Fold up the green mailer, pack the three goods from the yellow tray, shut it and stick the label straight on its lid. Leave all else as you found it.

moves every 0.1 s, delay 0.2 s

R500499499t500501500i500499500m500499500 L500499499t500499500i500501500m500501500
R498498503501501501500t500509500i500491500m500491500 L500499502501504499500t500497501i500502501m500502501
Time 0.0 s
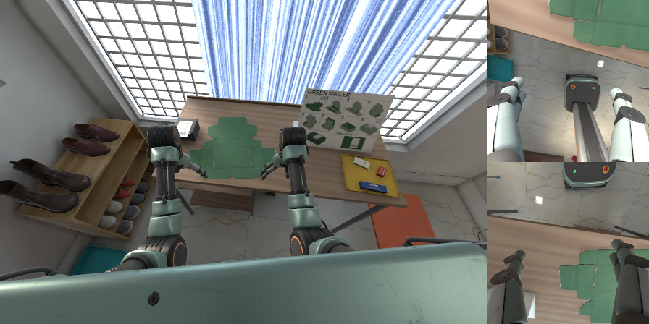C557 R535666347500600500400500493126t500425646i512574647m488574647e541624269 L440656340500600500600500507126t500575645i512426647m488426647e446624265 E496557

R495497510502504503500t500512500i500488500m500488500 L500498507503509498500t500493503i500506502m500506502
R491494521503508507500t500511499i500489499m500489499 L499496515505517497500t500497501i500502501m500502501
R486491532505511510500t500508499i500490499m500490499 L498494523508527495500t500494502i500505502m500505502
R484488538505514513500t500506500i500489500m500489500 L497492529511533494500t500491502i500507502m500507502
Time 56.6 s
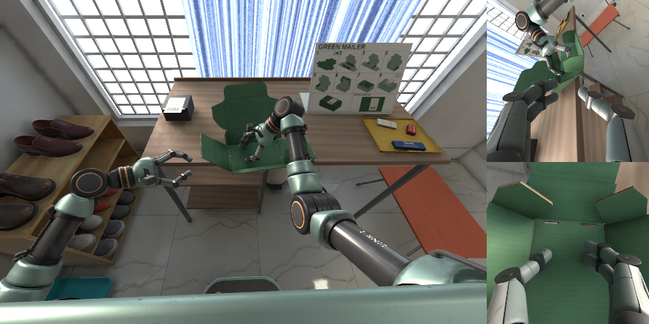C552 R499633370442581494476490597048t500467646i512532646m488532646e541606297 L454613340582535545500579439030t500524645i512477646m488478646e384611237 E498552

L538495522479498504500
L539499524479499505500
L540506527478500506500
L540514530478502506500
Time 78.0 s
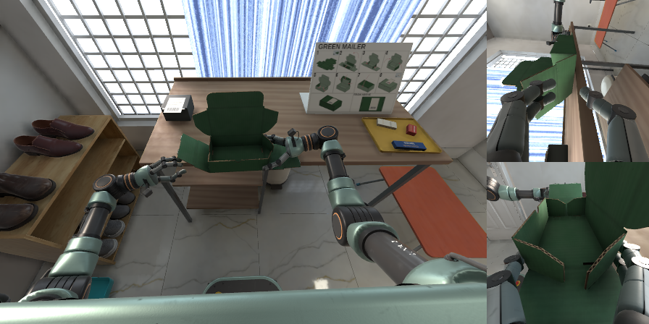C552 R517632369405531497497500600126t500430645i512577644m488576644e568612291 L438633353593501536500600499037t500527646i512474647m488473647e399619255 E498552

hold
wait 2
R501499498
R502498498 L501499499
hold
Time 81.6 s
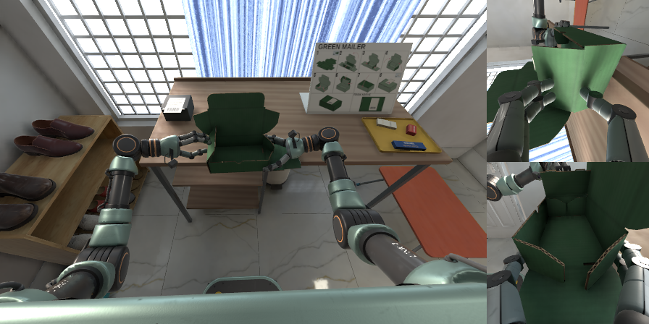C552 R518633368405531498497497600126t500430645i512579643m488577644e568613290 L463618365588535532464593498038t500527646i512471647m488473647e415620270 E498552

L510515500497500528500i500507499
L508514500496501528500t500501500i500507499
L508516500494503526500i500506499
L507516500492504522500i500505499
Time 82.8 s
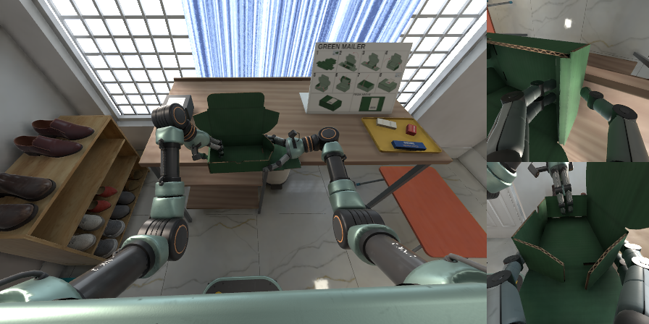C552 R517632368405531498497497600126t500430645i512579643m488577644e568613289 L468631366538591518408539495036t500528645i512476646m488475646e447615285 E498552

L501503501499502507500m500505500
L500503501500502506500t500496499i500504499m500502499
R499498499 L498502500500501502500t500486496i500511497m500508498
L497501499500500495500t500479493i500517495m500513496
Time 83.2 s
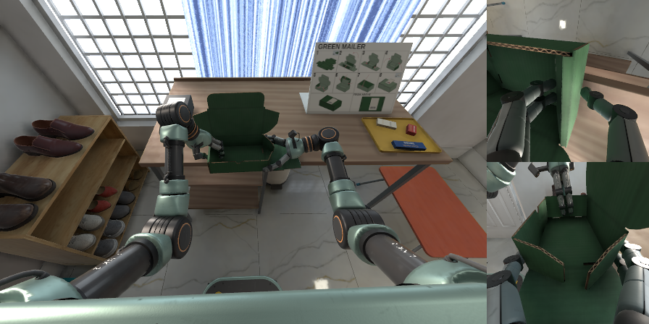C552 R517633368405531498497497600126t500430645i512579643m488577644e568613289 L468632366532593517406534496035t500528645i512475647m488477646e450614286 E498552

L496500499501500490500t500480493i500516495m500514496
L496498499501500487500t500481493i500513496m500513496
L498497499501501485500t500484494i500509497m500510497
L499497499501501486500t500486495i500506499m500508498
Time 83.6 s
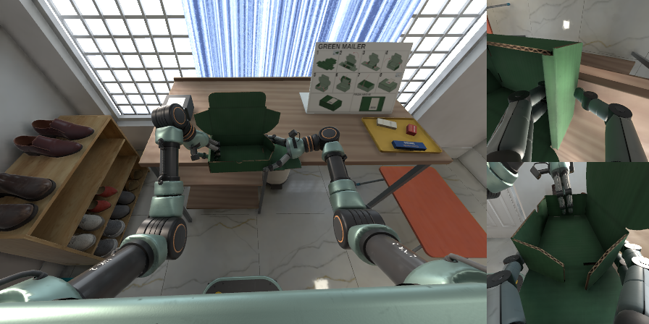C552 R518632368405531498497497600126t500430645i512579643m488577644e568613289 L467632366539590517409540496011t500516642i512489643m488488643e447615285 E498552

L499497499501500487500i500507498m500509497
L500498499501500491500t500486495i500509497m500511496
L501499499501500494500m500513495
Li500510496
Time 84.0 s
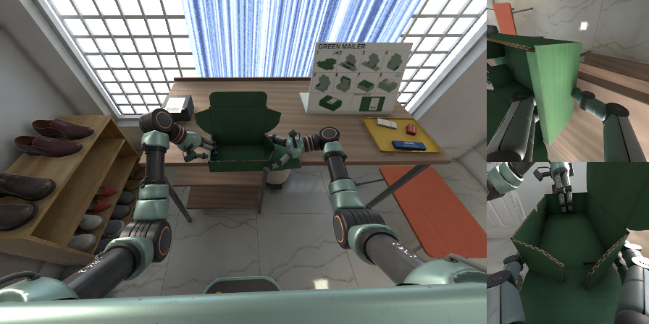C552 R518632368405531498497497600126t500430645i512579643m488577644e568613289 L466632366554582518417556496007t500513642i512490644m488488644e437616284 E498552

L502498500500500500500
L502499500500500504500
L502501500500500507500
L502503500500500508500
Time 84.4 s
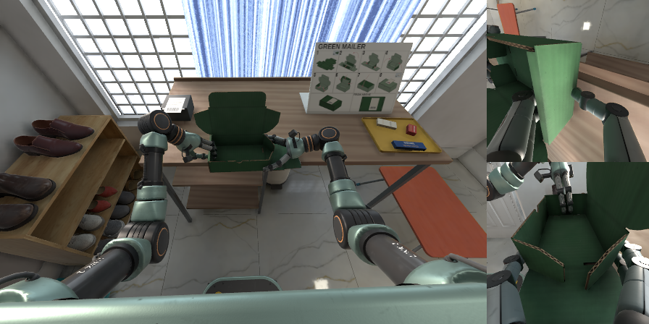C552 R518632368405531498497497600126t500430645i512579643m488577644e568613289 L465632366554582518417556496007t500513642i512490644m488488645e435617283 E498552

L502504499500501508500t500485494i500511496m500514494
L502504499500501509500
L502504499500500509500
L502506499499500507500
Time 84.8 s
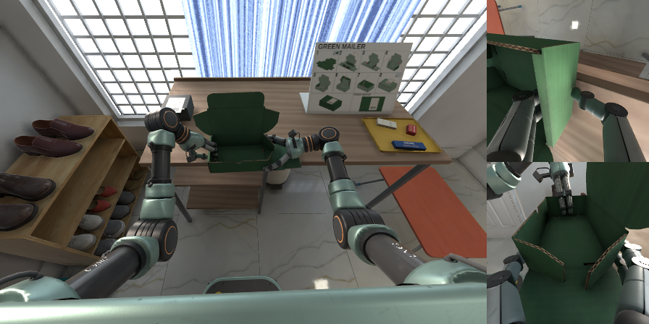C552 R518632368405531498497497600126t500430645i512579643m488577644e568614289 L465634367544588518411545497006t500512643i512490644m488489644e440616284 E498552

L501507499499500505500
hold
hold
Rt500509503i500496502m500488504
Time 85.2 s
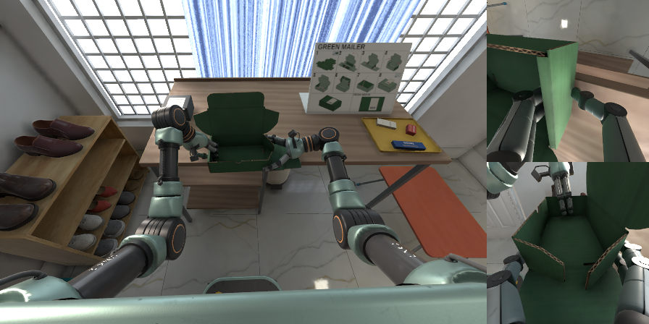C552 R517632368405531499498498600126t500430645i512579643m488577644e568614290 L465634367535592518407536497005t500512643i512491644m488489644e446615285 E498552

Rt500503501i500499501m500496502
Rt500499500i500501500m500501500
Rt500498500i500502499m500502499
Rt500497500i500503498m500503498
Rt500496500i500504497m500504497
Rt500491496i500504496m500506496
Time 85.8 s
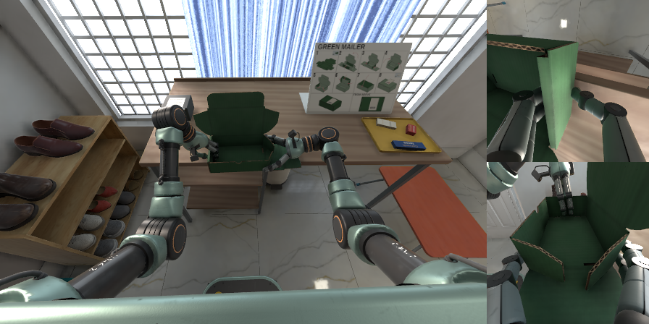C552 R517632368405531498497497600126t500426644i512582642m488580643e568613290 L466634367535592518407536497005t500512643i512491644m488489644e446615285 E498552

Rt500491496i500502498m500504497
R501500500t500495498i500499501m500501500
R505498500t500499500i500496503m500497503
R510496501499500500500m500496503
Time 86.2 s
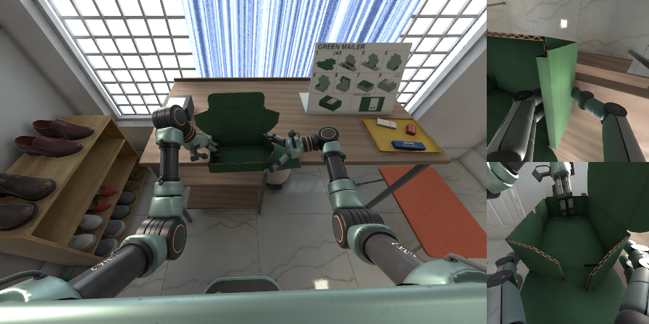C552 R517632368405531498497497600126t500417641i512586639m488585639e568613290 L466634367535592518407536497005t500512643i512491644m488489644e446615285 E498552

R517493500498500500500t500501500i500497502
R523490497498500500500
R526487489499502500500
R524485482500504500500
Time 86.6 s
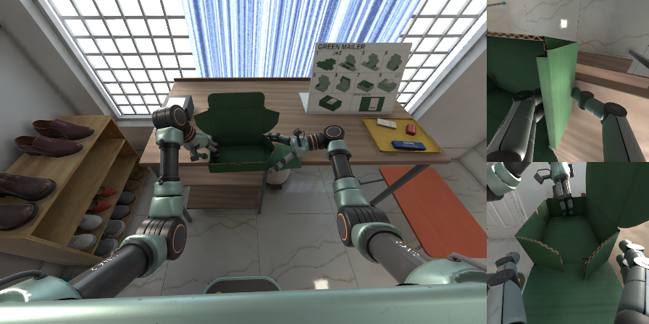C552 R523630368405531497497499600126t500418641i512582642m488582642e570612291 L466634367535592518407536497005t500512643i512491644m488489644e446615285 E498552

R516483476501505500500
R506482474501505500500
R493480475500504501500
R482479480
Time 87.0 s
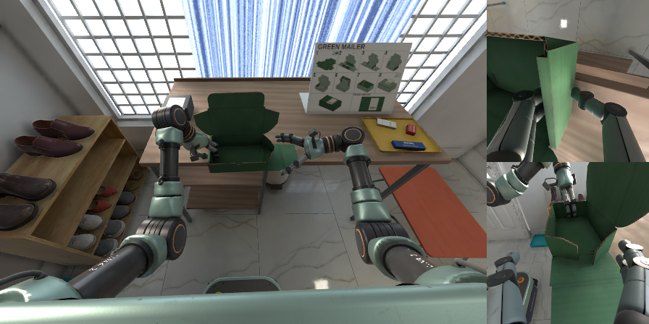C552 R531624360405531503503498600126t500418641i512581642m488582642e580615282 L465634367535592518407536497005t500512643i512491644m488489644e446615285 E498552

R470479486
R460480491499499501500
R453482495498497501500
R449485499497495501500
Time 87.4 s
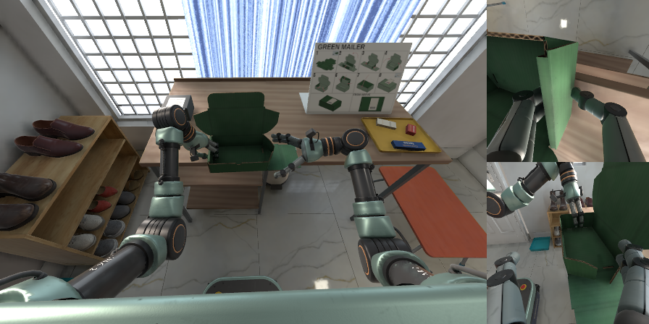C552 R522615353405531506506498600126t500418641i512581642m488582642e581620274 L465634367535592518407536497005t500512643i512491644m488489644e446615286 E498552

R447488503496494502500
R448492506496493502500
R449495509496492501500
R448498510495490501500
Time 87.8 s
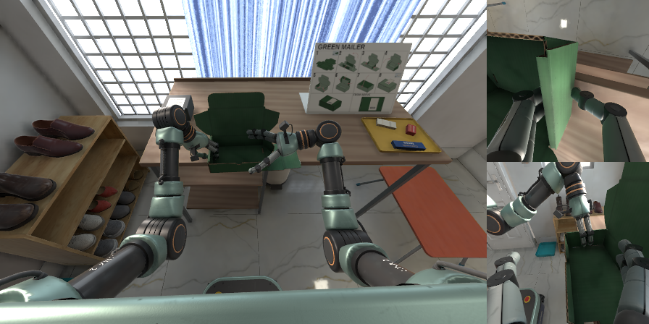C552 R501609353404528497498504600126t500418641i512581642m488582642e561621279 L466634367535592518407536497005t500512643i512491644m488489644e446615286 E498552

R451503511495489501500
R455505511495489501500
R465505508496492501500
R478504505497495500500
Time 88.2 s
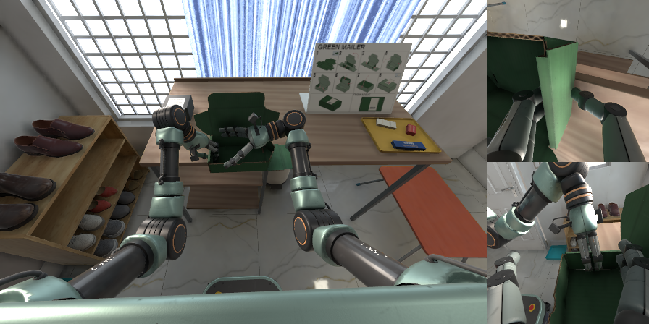C552 R479610357405526480482510598126t500418641i512581642m488582642e543614290 L466634367535592518407536497005t500512643i512491644m488489644e447615285 E498552

R490503503499497500500
R497500501500499500500
hold
hold
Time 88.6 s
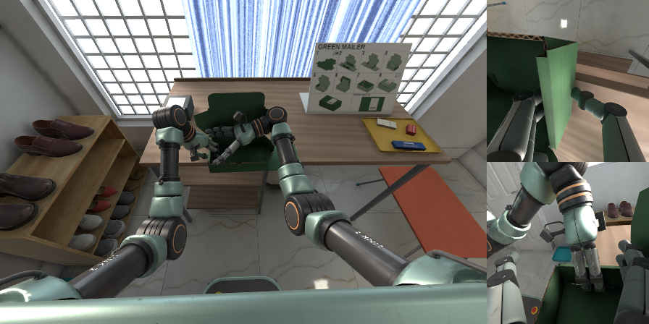C552 R471611359407524472475514596126t500418641i512581642m488582642e537606297 L466634367535592518407536497005t500512643i512491644m488489644e447615285 E498552

R501500500
hold
R501501501
R501501502
hold
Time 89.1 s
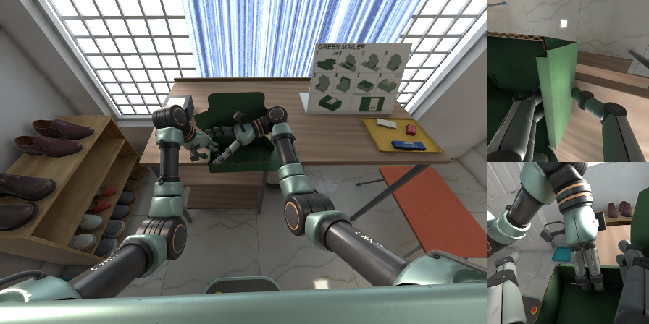C552 R471611359407524472475514596126t500418641i512581642m488582642e537606297 L466634367535592518407536497005t500512643i512491644m488489644e446615285 E498552

hold
hold
R501502500 Lt500487495
R501505501 Lt500488495i500510496m500512496
R501509501 Lt500489495m500511496
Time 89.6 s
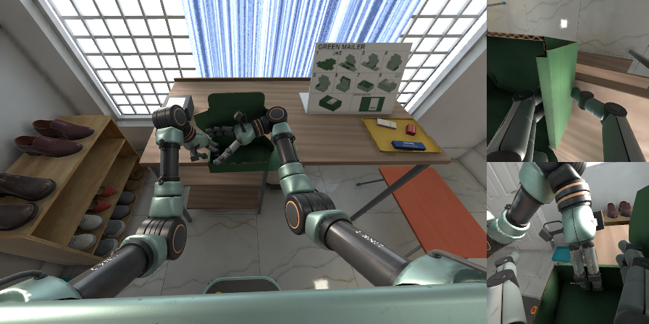C552 R471611360407524472475514596126t500418641i512581642m488582642e537605297 L466634367535592518407536497005t500512643i512491644m488489644e446615285 E498552

R501511501 Lt500490496i500509497
R501511501 Lm500510496
R501511500 Li500508497
R501514499
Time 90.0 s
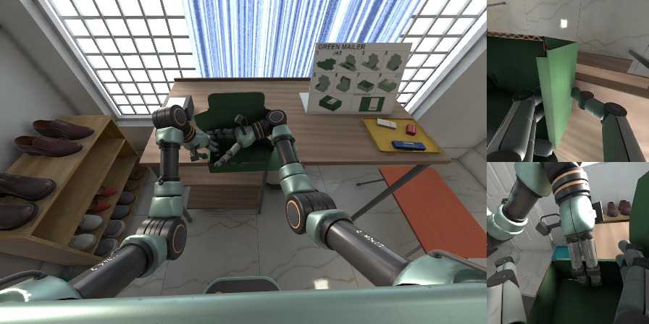C552 R471615360407524473475513596126t500418641i512581642m488581642e538605298 L466634367535592518407536497005t500512643i512490644m488489644e446615285 E498552

R501518499m500501500 Lt500491496
R501520500
R501522500
R501523499m500503499
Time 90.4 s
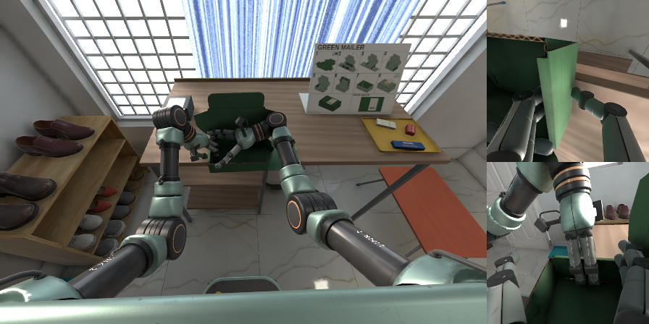C552 R471616361406523474475507597126t500418641i512581642m488579643e538606298 L466634368535592518407536497006t500512643i512490644m488489644e446615286 E498552

R501523499
Rm500505498
R501521499
Rm500506497
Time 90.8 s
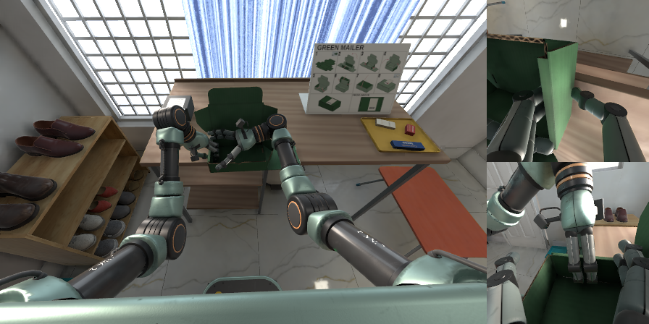C552 R471618362406522475475502597126t500418641i512581642m488578644e538606299 L465634368535592518407536497005t500512643i512490644m488489644e446615287 E498552

hold
Rm500507497
R500523500
R501525500m500507497
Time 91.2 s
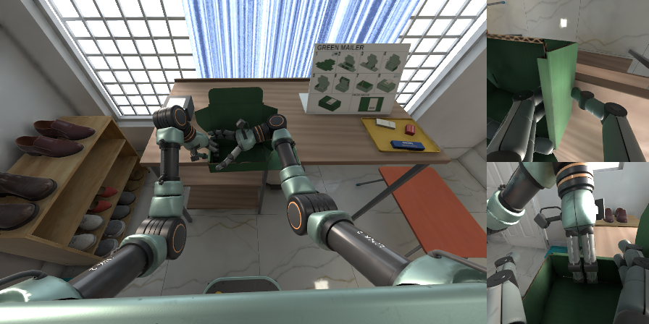C552 R471618362406522475475502597126t500418641i512581642m488579643e538606299 L465634368535592518407536497005t500512643i512490644m488489644e446615287 E498552

R501526500
Rm500508496
Rm500509496
hold
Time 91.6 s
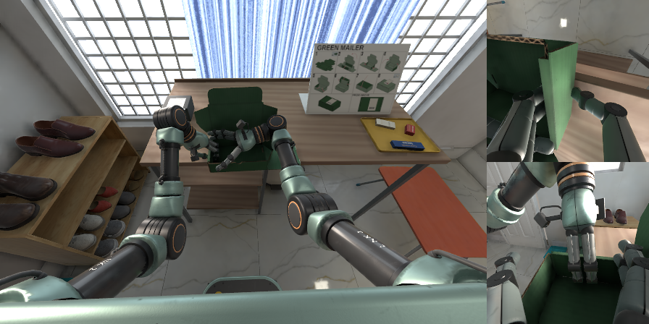C552 R471618362406522475474500597126t500418641i512581642m488578644e538606299 L465634369535592518407536496005t500512643i512491644m488489644e446615287 E498552

R501524500m500510495
hold
Rm500510495 L499502503500500500500
Rm500511495
hold
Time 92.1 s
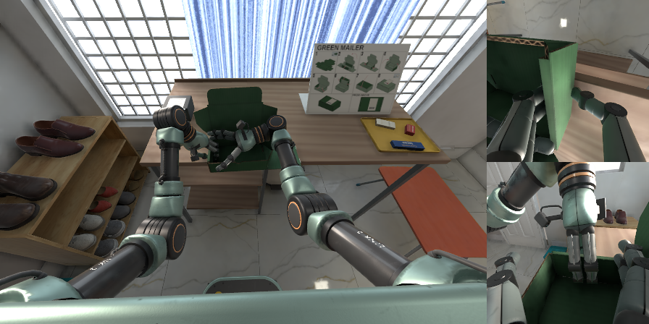C552 R471618362406522475474499597126t500418641i512581642m488579643e538606299 L465634369535592518407536496005t500512643i512490644m488489644e446615287 E498552

Rm500511494
L499502503
hold
Rm500511494
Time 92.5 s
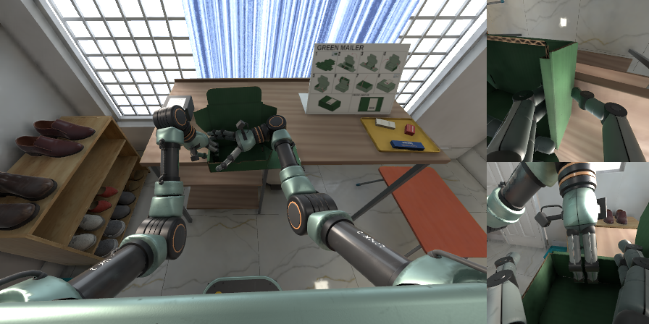C552 R471618362406522475474499597126t500418641i512581642m488580644e538606299 L465634369534592519407536497006t500512643i512490645m488489644e446615287 E498552

hold
Rm500509495 Lt500491497m500510497
R502522501t500509504i500492504m500494502 Lt500496499i500504499m500505499
R502519501t500512504i500489504m500490503 Lt500500499i500499500m500500499
R501512501i500489503 Lt500502500i500499500m500498500
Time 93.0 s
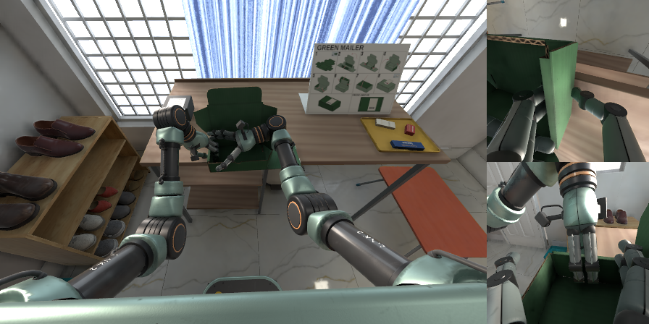C552 R471618362406522475474499597126t500418641i512581642m488580643e538606299 L465634369534592519407536497006t500512643i512490645m488489645e446615287 E498552

R501504499i500490501m500493503 Lt500503500i500498500m500497500
R501497498i500486500m500490503 Lt500504501i500497500m500497500
R501489497t500502500i500487500m500482503 Lt500509501i500491500m500493500
R505484496493501497500t500507500i500487500m500481503 Lt500513503i500490501m500492501
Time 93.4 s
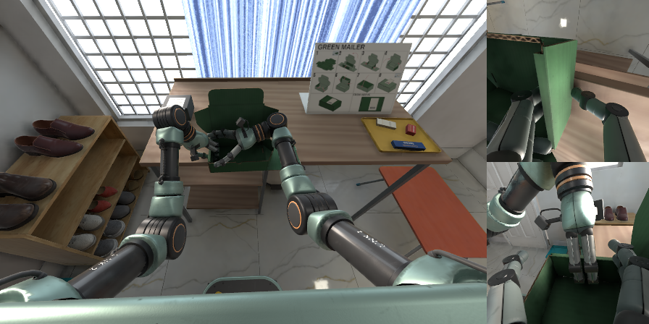C552 R472617361406523474475505597125t500430645i512566646m488577644e538606298 L465634368535592518407536496010t500513642i512488645m488486645e446615286 E498552

R510482495498502497500t500510500i500487500m500485501 Lt500516504
R519487494502503497500t500509500i500487500m500487500 L500500497501499499500t500516504m500496501
R527491494504504497500t500508500i500487500m500488500 L501499495502499497500t500516504
R533495495505505496500t500507500i500487500m500487500 L500493495503498497500t500515503
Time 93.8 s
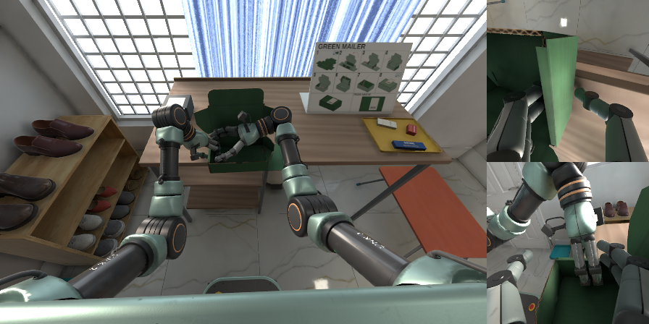C552 R475611359407526475478511597098t500438646i512549646m488557646e539607296 L466633368535592519407536497024t500520643i512478646m488479646e446615285 E498552

R536496497506506496500t500509500i500488500m500487500 L499484497505497497500t500513503
R536497500506505496500t500510500i500488500m500488500 L499476498505497497500m500499500
R536497502506504497500t500510500i500490500m500488500 L498471497504498498500t500494500i500499501
R537497504505504497500t500510500i500495500m500488500 L497469498501498498500t500490499
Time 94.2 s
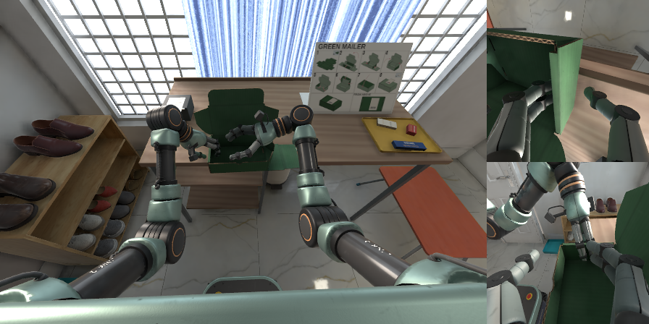C552 R490609358407533485486504599072t500448646i512534646m488541646e546613291 L466628367538589525409540496041t500535647i512478646m488477646e446616283 E498552

R536498505504504497500t500510500i500497500m500490500 L496471499499496496500i500499500
R535499507503504497500t500511500m500495500 L497473502497493493500t500495499
R535499509503504497500t500512500m500497500 L499476504496489490500
R534501510503503497500t500501500m500499500 L508481504494487489500
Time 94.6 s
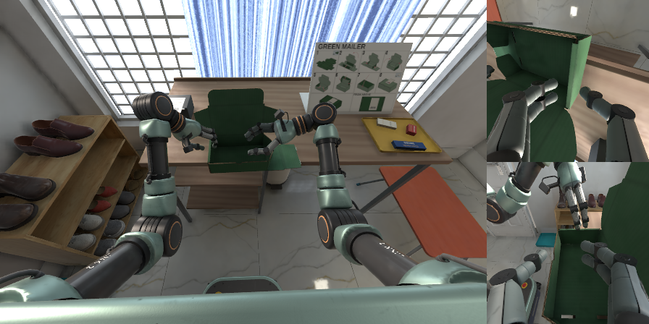C552 R505608361408539494492498600050t500461646i512527646m488528647e558614290 L464616367541587528411545491033t500526646i512477647m488477646e443614286 E498552

R534503510502502497500t500504499i500495499m500494499 L518488503492486489500
R533505511501502497500t500505499i500499500m500499500 L529497501488485489500
R532508512501502497500t500506499i500498500m500497500 L537505500484483488500
R528511511500501497500t500512497i500493498m500493498 L538514499480481487500
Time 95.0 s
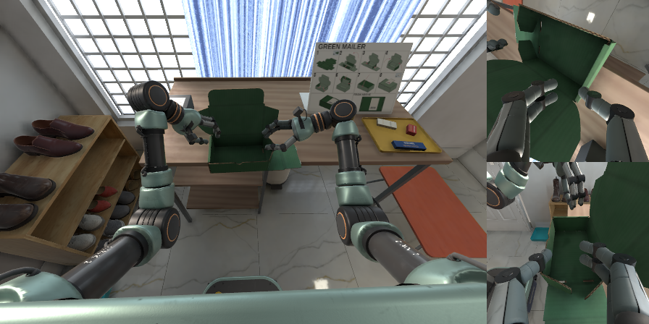C552 R520609365410543499496495600040t500468645i512524646m488524646e570612291 L470609368549583528423556469032t500525646i512476646m488477646e442611290 E498552

R524514509499500497500t500501500i500499500m500499500 L535523498475479486500
R519517507499500497500t500499501i500503501m500504501 L526528498472478487500
R515519506498500497500 L518530499470477487500
R510521503497499497500 L510530499471477488500
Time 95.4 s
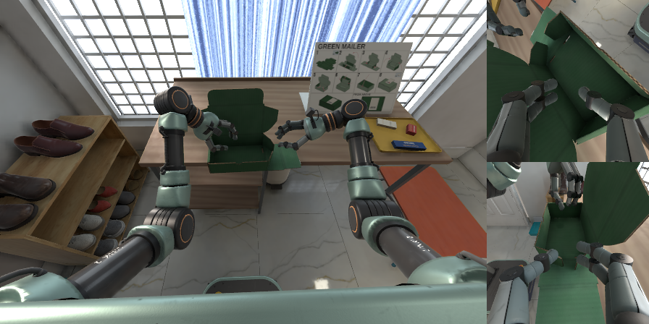C552 R532615370411546500497495600029t500475644i512522645m488521646e576608293 L485616368558580516448551432032t500525646i512476646m488477646e451610290 E498552

R506522501497499498500 L504529500474478489500
R502519499498499498500i500501500 L500525500480483492500
R501514498 L499522500486489495500
R500507498499499499500 L499515500494495497500
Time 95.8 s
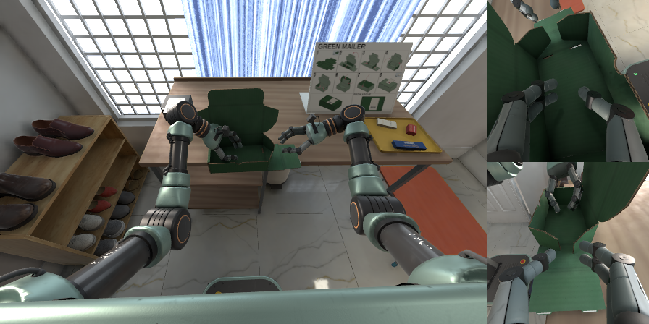C552 R536624371413549497496500600035t500473645i512525647m488526647e577606295 L490629368567574505481523405032t500525646i512476646m488477646e449610289 E498552

L499508499
L499507499500499500500
hold
hold
